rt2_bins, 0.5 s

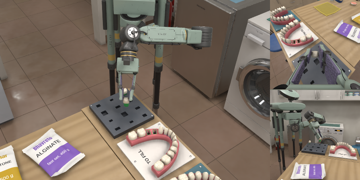R 715 10 109, 72 1 -70, 1 -100 0, 23. Base. Camera 1604 106 933, -75 -5 -66, -8 100 1

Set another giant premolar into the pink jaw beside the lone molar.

0 149 148 128 128 128 57 255 128 128 128
